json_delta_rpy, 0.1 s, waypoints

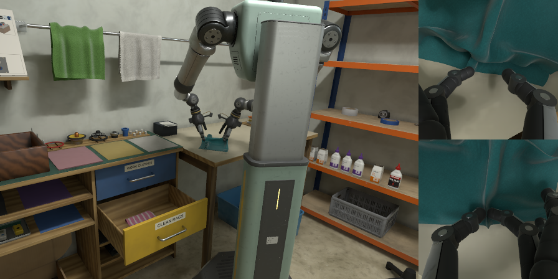R 559 13 805, 17 30 -94, 98 -18 12, 0, tips 0 -12 144, 23 78 145, 0 6 144, -23 78 145. L 592 142 807, -3 -32 -95, -99 16 -3, 39, tips 0 29 145, 23 -102 130, 0 -28 147, -23 -102 129. Base. Camera -1021 465 1286, 93 -21 -29, -20 -98 6

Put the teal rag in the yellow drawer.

{"right": {"position": {"x": 0.0, "y": -0.2, "z": -0.1}, "thumb": {"thumb_x": 0.0, "thumb_y": 6.6, "thumb_z": -2.6}, "index": {"index_x": 0.0, "index_y": -0.9, "index_z": 0.2}, "middle": {"middle_x": 0.0, "middle_y": -5.9, "middle_z": -2.3}, "ring": {"ring_x": 0.0, "ring_y": -1.0, "ring_z": 0.0}}, "left": {"position": {"x": 19.6, "y": -5.1, "z": 5.7}, "rotation": {"roll": 0.0, "pitch": -0.7, "yaw": 0.0}, "grip": 0.32, "thumb": {"thumb_x": 0.0, "thumb_y": 1.1, "thumb_z": 0.0}, "index": {"index_x": 0.0, "index_y": -0.3, "index_z": -0.3}, "middle": {"middle_x": 0.0, "middle_y": -1.0, "middle_z": 0.0}, "ring": {"ring_x": 0.0, "ring_y": 0.1, "ring_z": 0.0}}, "base": {"forward": 0.0, "left": 0.1, "turn_left": 0.0}}
